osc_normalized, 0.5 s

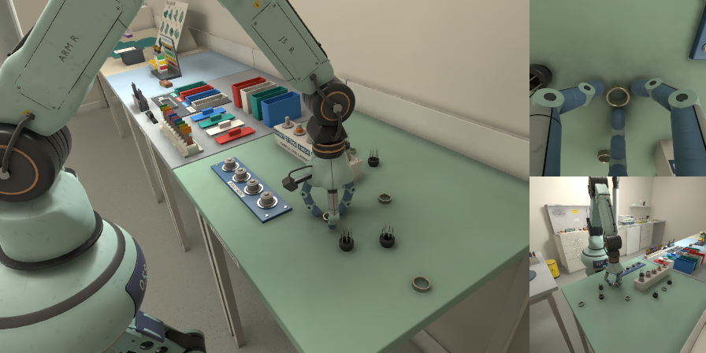R 466 -9 15, 0 0 -100, 22 98 0, 37, tips 0 -27 147, 23 13 146, -23 14 146. Base. Camera 259 -559 497, 13 83 -54, 97 -22 -11

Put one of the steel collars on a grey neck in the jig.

[0.002, 0.001, -0.004, 0.000, 0.000, 0.000, 0.66, 0.000, 0.051, -0.001, -0.038, -0.022, -0.001, 0.042, -0.023, 0.000, 0.000, 0.000, 0.000]
